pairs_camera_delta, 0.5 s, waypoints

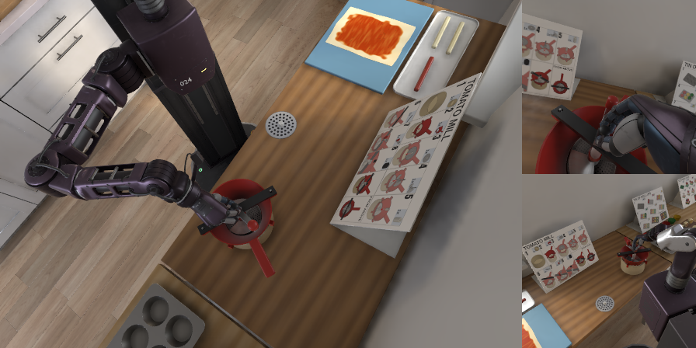R -69 85 755, 46 9 88, 59 71 -38, 11, tips 15 26 104, 21 50 106, 6 50 103, -9 36 47, -18 35 43. Base. Camera 883, -14 -37 -92

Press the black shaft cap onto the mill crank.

position x=+0 y=+0 z=-1 rotation rx=+0.7 ry=-0.9 rz=+0.3 grip=-11 thumb thumb_x=+1 thumb_y=+18 thumb_z=-7 index index_x=-2 index_y=-10 index_z=-3 middle middle_x=-1 middle_y=-7 middle_z=-2 ring ring_x=+0 ring_y=+0 ring_z=+0 little little_x=+0 little_y=+0 little_z=+0 | base forward=+0 left=+0 turn_left=+0.0
